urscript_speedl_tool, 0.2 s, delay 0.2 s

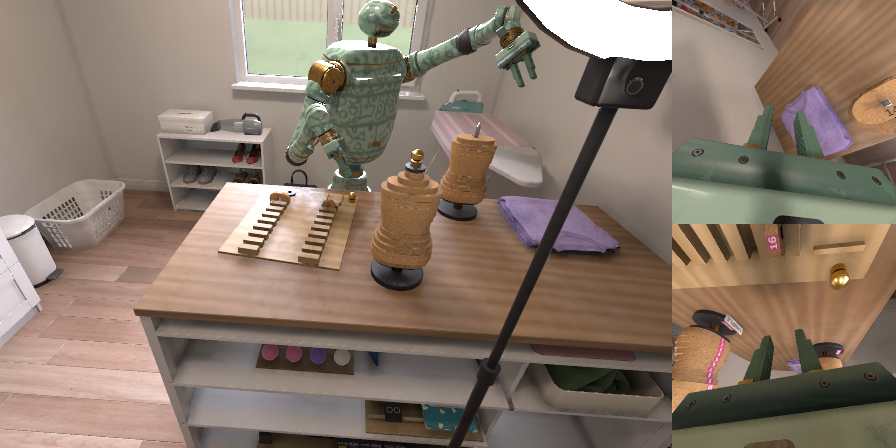R 63 483 1097, 53 81 -27, 13 23 96, 30. L 579 157 1106, 23 70 -68, -41 70 58, 29. Base. Camera 1443, 2 53 85, 100 -5 0

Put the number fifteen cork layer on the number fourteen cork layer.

speedl(in_tool([0.223, -0.001, -0.091, -0.21, 0.02, 0.18]), a=5) # right
rq_move(185) # right
speedl(in_tool([0.000, 0.000, 0.000, 0.00, 0.00, 0.00]), a=5) # left
rq_move(188) # left
set_base([0.000, 0.000, 0.00])
